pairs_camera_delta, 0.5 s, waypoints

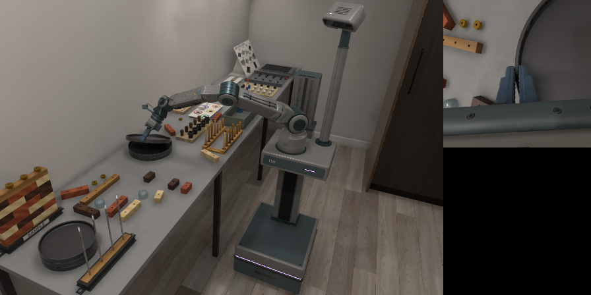R -415 -47 1754, -57 81 11, 4 -11 99, 5. Base. Camera 980, 3 -87 -50

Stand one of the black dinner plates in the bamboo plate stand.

position x=+4 y=-93 z=-44 rotation rx=-33.1 ry=-2.1 rz=+1.3 grip=-5 | base forward=+0 left=+0 turn_left=+0.0
